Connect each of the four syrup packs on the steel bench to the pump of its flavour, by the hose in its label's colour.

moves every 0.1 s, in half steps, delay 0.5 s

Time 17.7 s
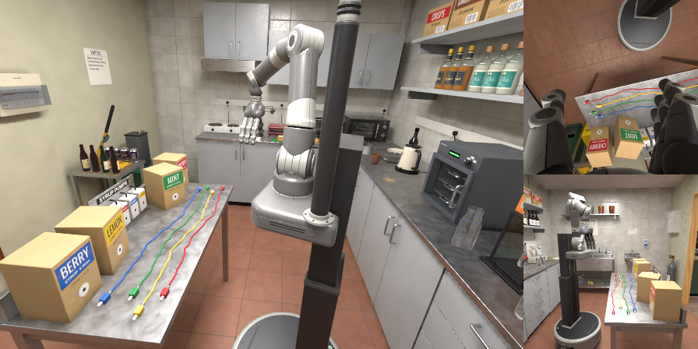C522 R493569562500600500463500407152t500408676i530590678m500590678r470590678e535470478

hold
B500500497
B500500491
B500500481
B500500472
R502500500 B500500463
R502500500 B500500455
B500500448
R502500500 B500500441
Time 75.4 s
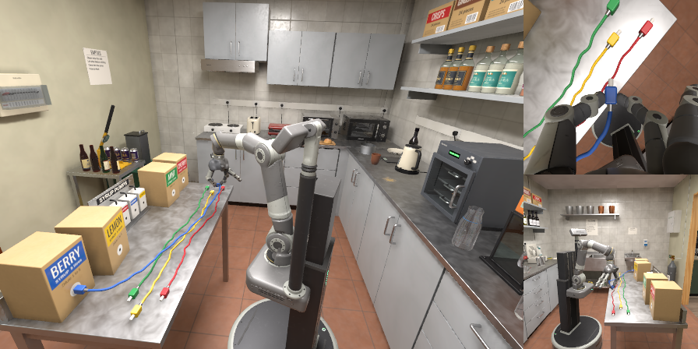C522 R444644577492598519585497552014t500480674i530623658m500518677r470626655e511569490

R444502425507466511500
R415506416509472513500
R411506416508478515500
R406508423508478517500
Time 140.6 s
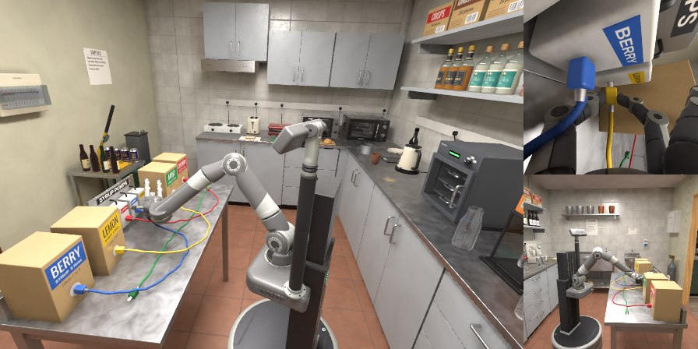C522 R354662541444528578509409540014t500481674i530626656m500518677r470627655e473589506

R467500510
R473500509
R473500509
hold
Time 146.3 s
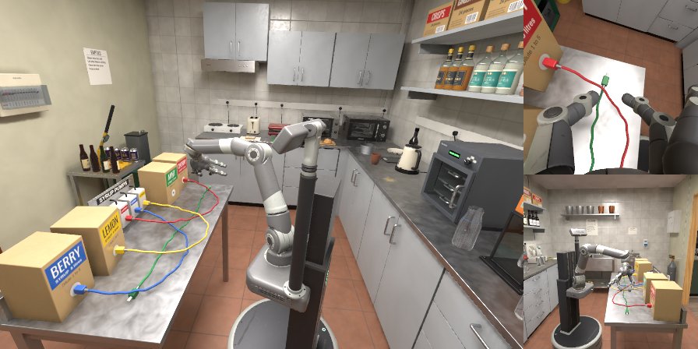C522 R418643609511578561599488498039t500468676i530624657m500530678r470625657e496583521

R498506500
hold
hold
hold
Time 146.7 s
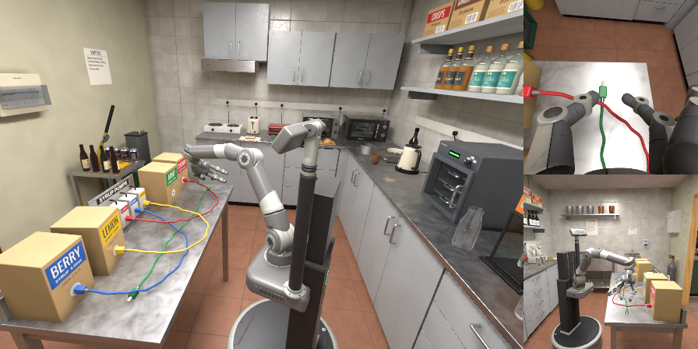C522 R417655616518579559598491482039t500468676i530624657m500530678r470625657e490589526

hold
R499506510
R500514522
R499526532
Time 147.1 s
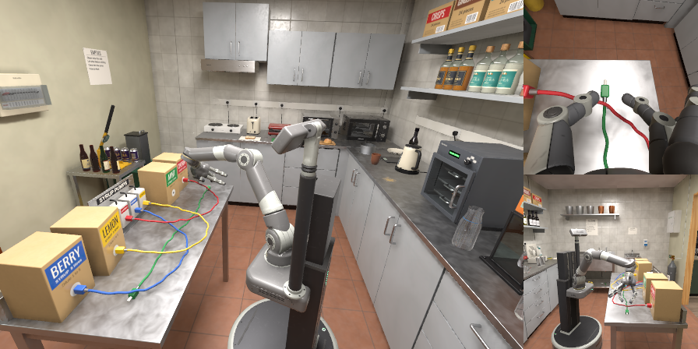C522 R417657616518578559598491482039t500468676i530624657m500530678r470625657e490590527

R500532536
R499544524
R499550510
R500546496
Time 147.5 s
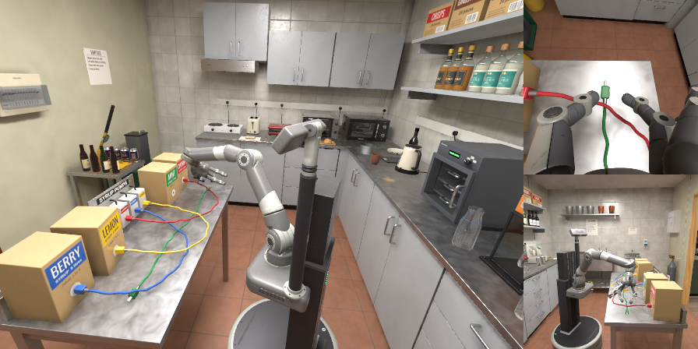C522 R416658618518578559598491482039t500468676i530624657m500530678r470625657e489590528

R501534492
R499522490
R499514488
R499508490
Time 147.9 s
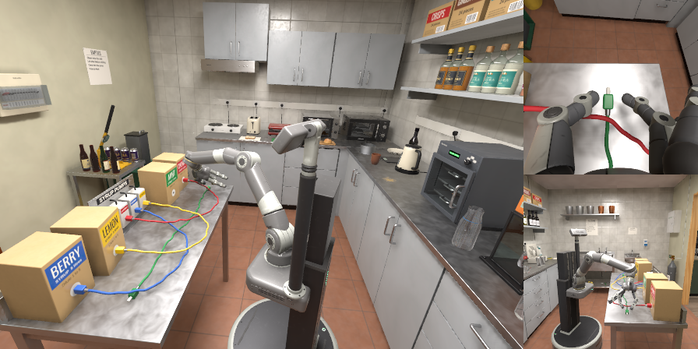C522 R416667624518579559598491482039t500468676i530624657m500530678r470625657e487594532

Rt500501499
hold
hold
Rt500501500
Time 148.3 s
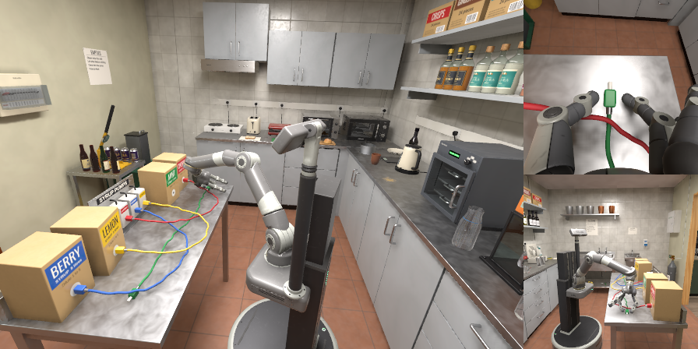C522 R416672622518578560598492481039t500467676i530624657m500530678r470625657e487595533

hold
Rt500503501m500495500
Rt500511501m500488500
Rt500511500m500487500
Rt500513500m500489500
Rt500506499
Rt500502499m500497499
Rt500516494i500496503m500475489r500498502
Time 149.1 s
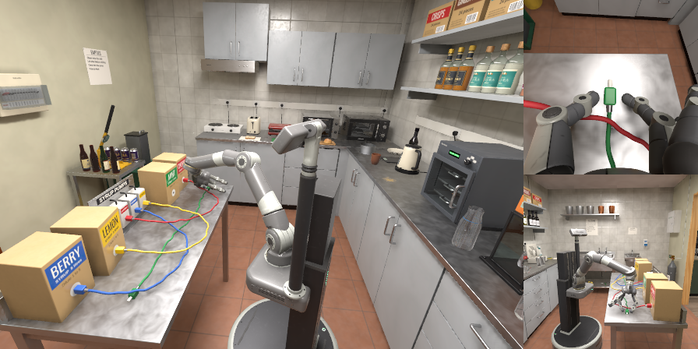C522 R416673622517578560598493481037t500468676i530624657m500529678r470625657e487595532

Rt500529487i500493506m500458476r500494505
Rt500537481i500493506m500449465r500491508
Ri500492506r500492507
Ri500492506m500451467r500492506
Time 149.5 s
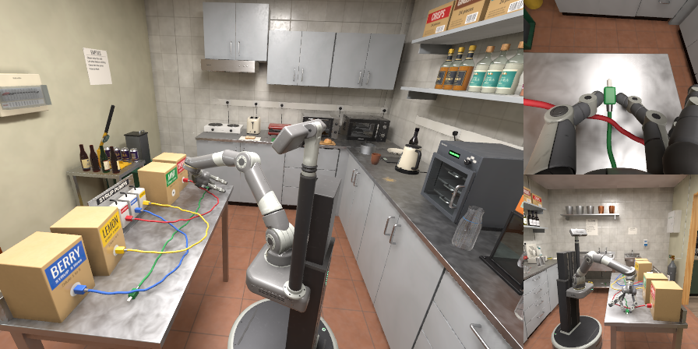C522 R415673621517578560598493481019t500476677i530624657m500518679r470625657e487595532

Rt500535482i500492506r500492505
Ri500492505r500495504
Ri500508494r500508494
Ri500517486r500509494
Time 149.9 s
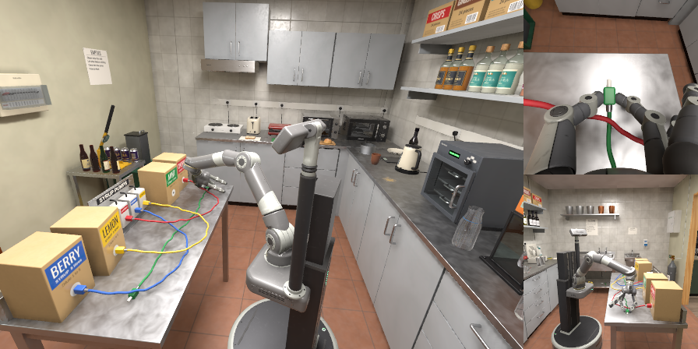C522 R416673621517578560598492481015t500478676i530619662m500516678r470619662e487595532

Rr500511491
Rr500511491
Rr500508493
Rr500508493
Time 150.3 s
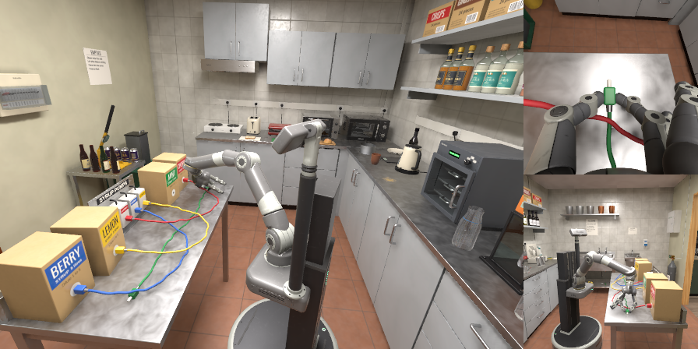C522 R416673621517578560598492481015t500478675i530609669m500516678r470606671e487595532

Rr500506494
hold
hold
hold
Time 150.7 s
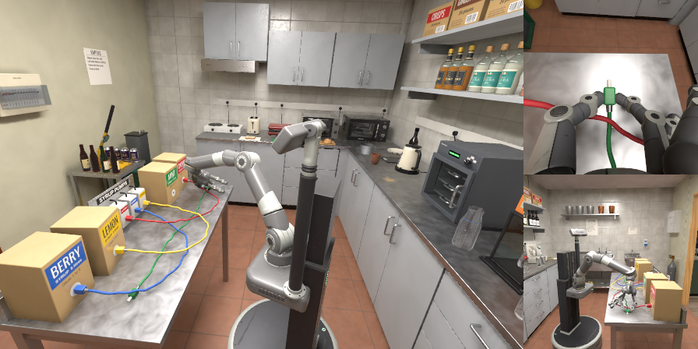C522 R416673621517578560598492481015t500478675i530625656m500516678r470617664e487595532

R506484499
R508462497498496496500e513488495
R505432490492484495500e527478493
R500416484484470496500
R493412469480460498500
R487420456480452498500
R481436450482448498500
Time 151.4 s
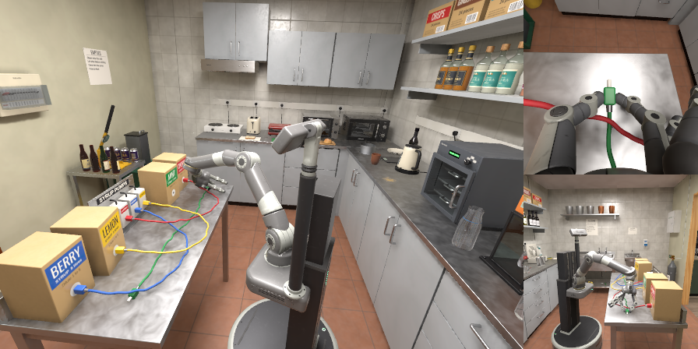C522 R416672621518579559598492482015t500478675i530626655m500516678r470621660e487594532

R482450446482446500500
R482468440486446502500
R483480436488446503500e552478488
R483494434491444505500e553482492
